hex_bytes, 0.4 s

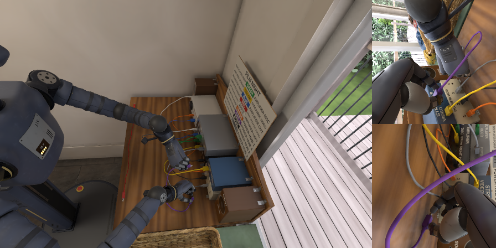R 94 851 317, 60 77 -22, 35 -1 94, 7, tips 6 31 122, 16 62 124, 7 44 70, -10 41 62, -22 39 56. L 60 706 399, 64 76 7, -10 0 99, 2, tips 15 -35 124, 17 -57 126, 7 -45 62, -10 -43 56, -22 -42 50. Base. Camera 870, 7 74 67, 100 -9 0

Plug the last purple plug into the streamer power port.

800800800800800800B2886C7BC80480F7987FF7F47FF8158017FC82480D80081D800800800800800800FFF800800800800800800800800800800800800800800800800800800
